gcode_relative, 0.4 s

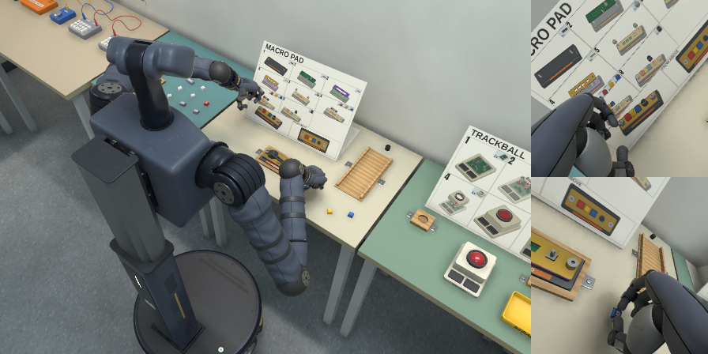R 396 -244 31, 0 -1 -100, 98 -20 0, 3, tips 18 33 107, 18 58 108, 7 44 63, -10 41 57, -22 41 51. L 535 108 112, 0 0 -100, -96 28 0, 17, tips 17 -24 106, 17 -69 107, 6 -43 74, -10 -40 66, -21 -39 59. Base. Camera -413 -671 1236, 50 37 -78, 59 -80 -1

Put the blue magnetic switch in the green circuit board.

T1 G91 G1 X12.7 Y34.3 Z22.7 A0.1 B-0.1 C1.8 S0.3
T1 M100 (ring) 0.4 1.7 -0.8
